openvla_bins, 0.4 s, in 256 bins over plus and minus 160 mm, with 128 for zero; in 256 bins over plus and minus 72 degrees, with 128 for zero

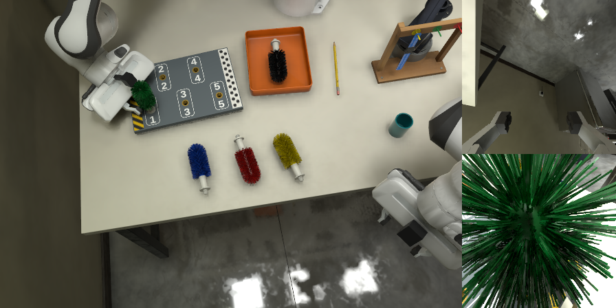R -235 -135 1096, 73 62 29, -56 78 -27, 33. L 340 161 823, -29 56 78, 67 70 -26, 70. Camera 1013, -6 -37 -93

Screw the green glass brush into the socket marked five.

134 122 130 130 150 182 106 128 128 128 128 128 128 224
